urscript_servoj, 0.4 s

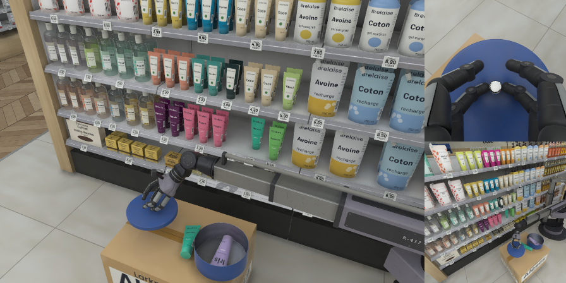R joints 48 190 190 34 -58 38, 797 -663 441, 71 -8 -70, -12 -99 0, 29, tips 18 -23 147, 18 22 146, -18 16 145, -18 -16 145. Torso joints 283. Camera 916 318 1353, -30 -78 -55, -93 36 0
servoj([0.8427, 0.190, 0.190, 0.5933, -1.0072, 0.6701])
rq_move(196)
set_thumb([0.018, -0.023, 0.147])
set_index([0.018, 0.022, 0.146])
set_middle([-0.018, 0.016, 0.145])
set_ring([-0.018, -0.016, 0.145])
set_torso([0.283])

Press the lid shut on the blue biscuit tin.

servoj([0.8417, 0.191, 0.191, 0.5849, -1.0120, 0.6754])
set_thumb([0.018, -0.023, 0.146])
set_index([0.018, 0.023, 0.146])
set_middle([-0.018, 0.004, 0.140])
set_ring([-0.018, -0.004, 0.140])
set_torso([0.290])
